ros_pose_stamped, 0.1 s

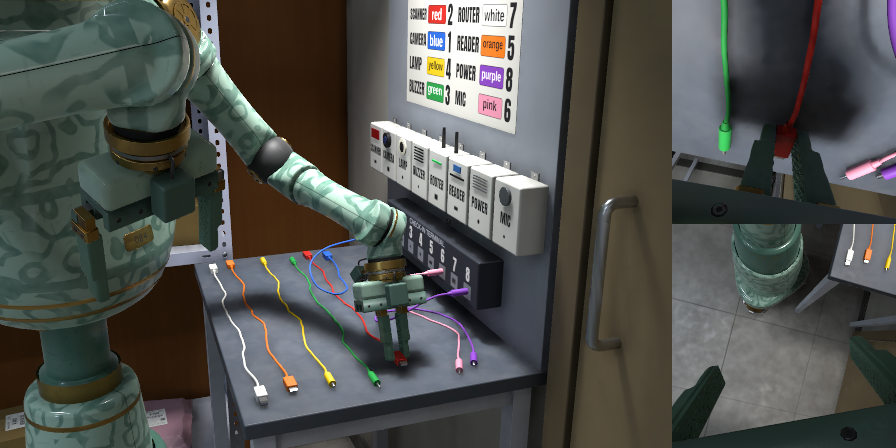R 358 -232 1164, -24 26 -93, 39 91 16, 110. L 443 249 847, 24 -27 -93, 75 66 0, 16. Base. Camera 766 -740 1394, -38 88 -30, 92 39 -2
right_pose: {position: {x: 0.3583, y: -0.2324, z: 1.1644}, orientation: {x: -0.186, y: -0.966, z: -0.108, w: 0.146}}
right_gripper: {position: 0.1100}
left_pose: {position: {x: 0.4433, y: 0.2489, z: 0.8474}, orientation: {x: 0.403, y: 0.897, z: -0.074, w: 0.167}}
left_gripper: {position: 0.0158}
base: {forward: 0.0000, left: 0.0000, turn_left: 0.000}

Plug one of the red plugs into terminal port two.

right_pose: {position: {x: 0.3576, y: -0.2325, z: 1.1648}, orientation: {x: -0.186, y: -0.966, z: -0.108, w: 0.144}}
left_pose: {position: {x: 0.4274, y: 0.2534, z: 0.8775}, orientation: {x: 0.373, y: 0.910, z: -0.069, w: 0.169}}
left_gripper: {position: 0.0000}
base: {forward: 0.0001, left: 0.0001, turn_left: 0.000}
